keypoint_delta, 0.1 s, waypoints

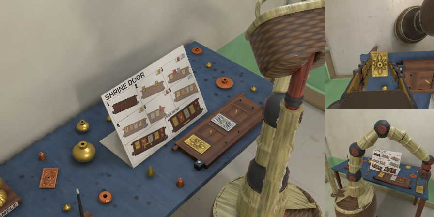R 518 1348 1532, -1 100 -1, -69 -1 -72, 55. Base. Camera 1422, 0 69 73, 100 -1 0

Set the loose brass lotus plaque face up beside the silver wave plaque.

R414471472493501491505500507 B500500500
